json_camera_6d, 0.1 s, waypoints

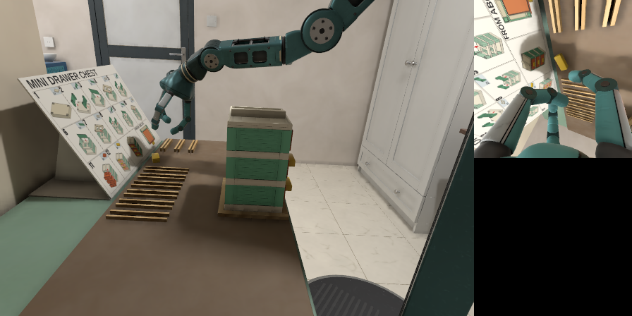R -216 -97 798, -46 87 18, 71 49 -52, 46, tips 0 17 125, 33 19 153, -34 19 152. Base. Camera 345, 5 -93 -38
{"arm": {"position": [-0.216, -0.097, 0.798], "rotation": [0.536, 0.110, 0.837, 0.706, 0.486, -0.515], "gripper": 0.046, "thumb": [0.000, 0.017, 0.125], "index": [0.033, 0.019, 0.153], "middle": [-0.034, 0.019, 0.152]}, "base": [0.000, 0.000, 0.000]}

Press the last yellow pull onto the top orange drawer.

{"arm": {"position": [-0.216, -0.094, 0.799], "rotation": [0.537, 0.115, 0.836, 0.703, 0.486, -0.519], "gripper": 0.046, "thumb": [0.000, 0.017, 0.127], "index": [0.034, 0.019, 0.153], "middle": [-0.033, 0.020, 0.152]}, "base": [0.000, 0.000, 0.000]}
